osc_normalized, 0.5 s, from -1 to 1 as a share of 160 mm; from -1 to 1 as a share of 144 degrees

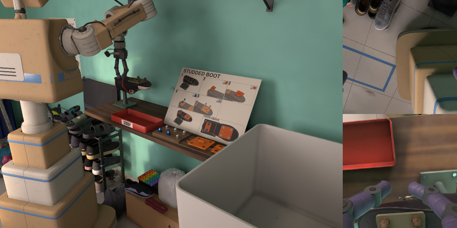R 352 -259 963, 0 0 -100, 54 84 0, 20, tips 0 -19 146, 0 18 147. L 272 218 727, 0 0 -100, 0 -100 0, 126, tips 0 75 146, 0 -74 147. Base. Camera -911 -860 1269, 91 24 -35, 25 -97 0

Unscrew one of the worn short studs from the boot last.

[0.423, -0.077, 0.029, -0.002, 0.000, -0.294, 0.68, 0.000, 0.000, 0.000, 0.000, 0.000, 0.000, 0.001, 0.002, -0.001, 0.000, 0.000, 0.000, -1.00, 0.000, 0.000, 0.000, 0.000, 0.000, 0.000, -0.001, -0.002, 0.000]
